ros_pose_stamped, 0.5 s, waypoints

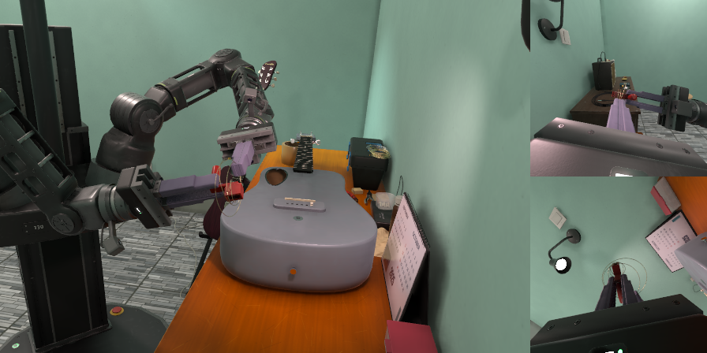R 575 144 1011, 65 71 27, -18 49 -85, 13. L 546 211 1025, 75 -65 -14, -66 -70 -26, 0. Camera 1132 -165 1265, -75 56 -34, 58 81 4
right_pose: {position: {x: 0.5747, y: 0.1444, z: 1.0114}, orientation: {x: -0.494, y: 0.349, z: -0.101, w: 0.790}}
right_gripper: {position: 0.0134}
left_pose: {position: {x: 0.5464, y: 0.2105, z: 1.0251}, orientation: {x: 0.664, y: -0.356, z: 0.641, w: 0.145}}
left_gripper: {position: 0.0000}

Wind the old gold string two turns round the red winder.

right_pose: {position: {x: 0.5747, y: 0.1444, z: 1.0115}, orientation: {x: -0.494, y: 0.349, z: -0.101, w: 0.790}}
right_gripper: {position: 0.0000}
left_pose: {position: {x: 0.5463, y: 0.2106, z: 1.0252}, orientation: {x: 0.664, y: -0.357, z: 0.642, w: 0.144}}
left_gripper: {position: 0.0160}
